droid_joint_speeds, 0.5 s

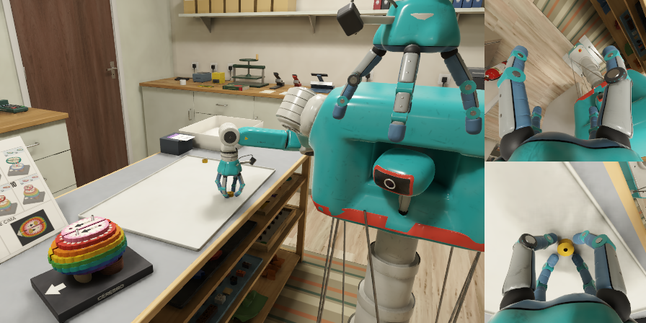R joints -60 8 64 125 -121 99 121, -118 -546 19, -1 1 -100, 100 6 -1, 37, tips 0 -25 123, 25 0 123, 0 25 123, -25 0 123. L joints 123 19 -62 55 -69 114 -20, 418 -18 457, 0 0 -100, 0 -100 0, 126, tips 0 73 123, 73 0 123, 0 -73 123, -73 0 123. Torso joints 414. Base. Camera 865 -6 550, -84 -42 -35, -45 89 1

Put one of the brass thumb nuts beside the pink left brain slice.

[0.01, 0.00, -0.01, -0.02, -0.01, -0.01, -0.01, 0.82, 0.000, 0.010, 0.000, -0.015, 0.000, 0.001, 0.000, -0.019, 0.001, 0.017, 0.000, 0.001, 0.00, -0.01, 0.00, -0.01, 0.00, 0.00, 0.00, 0.00, 0.000, 0.000, 0.000, 0.000, 0.000, 0.000, 0.000, 0.000, 0.000, 0.000, 0.000, 0.000, 0.000, 0.000, 0.000, 0.000]
